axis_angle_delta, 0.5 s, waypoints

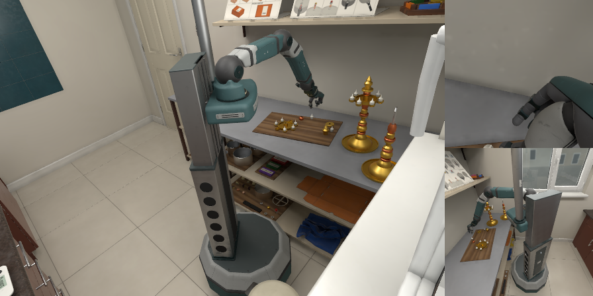R 463 565 106, -15 27 -95, 87 50 0, 15, tips 15 25 124, 16 68 126, 6 44 74. Base. Camera 244 -1036 865, -21 82 -53, 98 15 -15

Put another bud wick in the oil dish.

position: -0.9 1.4 -6.6; rotation: 0.06 0.13 0.99 1.2; gripper: 1.5; thumb: 0.0 0.0 0.0; index: 0.0 0.0 -0.1; middle: 0.0 -0.1 -0.1
base: 0.0 0.0 0.0
